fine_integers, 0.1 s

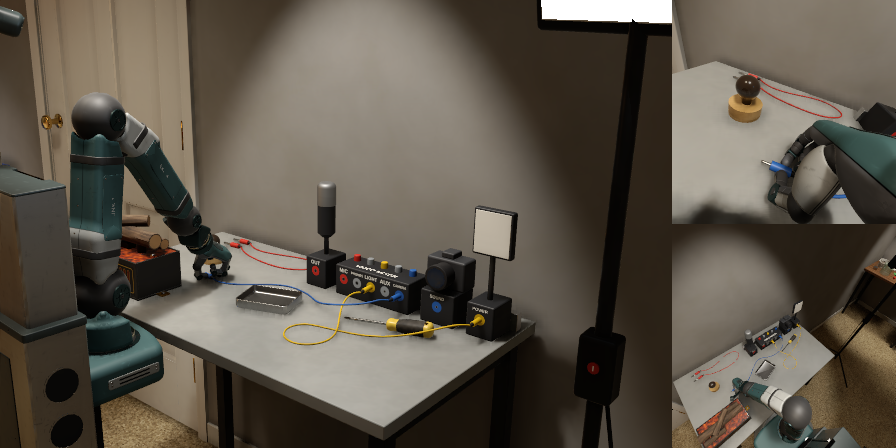R 438 151 -4, 0 36 -93, 98 -17 -7, 1, tips 18 34 106, 19 56 107, 7 43 69. Camera -636 -1294 669, 70 66 -28, 69 -73 1
43846,15122,-407,-21836,-18142,-3341,51,1809,3432,10570,1866,5640,10685,660,4326,6936

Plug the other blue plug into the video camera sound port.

43845,15120,-410,-21852,-18139,-3338,0,1746,3672,10477,1918,5291,10596,659,4324,6640
